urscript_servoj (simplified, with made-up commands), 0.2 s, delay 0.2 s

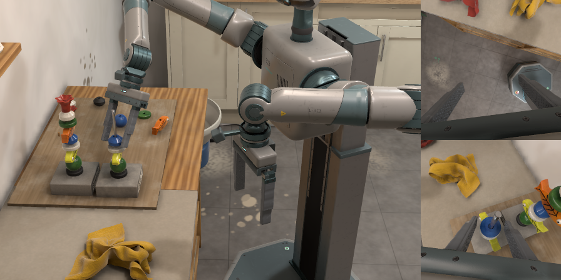R joints 121 32 -124 118 79 -42 55, 634 -74 1045, 43 32 -85, 60 -80 0, 64. L joints -10 115 21 114 117 -88 30, 444 478 1148, 0 0 -100, 0 -100 0, 128. Torso joints 703. Base. Camera 968 1493 2018, -33 -79 -52, -92 38 0
right: servoj([2.1190, 0.5598, -2.1640, 2.0509, 1.3760, -0.7313, 0.9540])
right: rq_move(128)
left: servoj([-0.1751, 2.0140, 0.3622, 1.9851, 2.0352, -1.5388, 0.5279])
left: rq_move(0)
set_torso([0.703])
set_base([0.000, 0.000, 0.0000])

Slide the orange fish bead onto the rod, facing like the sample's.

right: servoj([2.1414, 0.5955, -2.1669, 2.1005, 1.3691, -0.7438, 0.9644])
right: rq_move(127)
left: servoj([-0.1736, 2.0140, 0.3623, 1.9868, 2.0355, -1.5392, 0.5294])
set_base([0.000, 0.000, 0.0002])
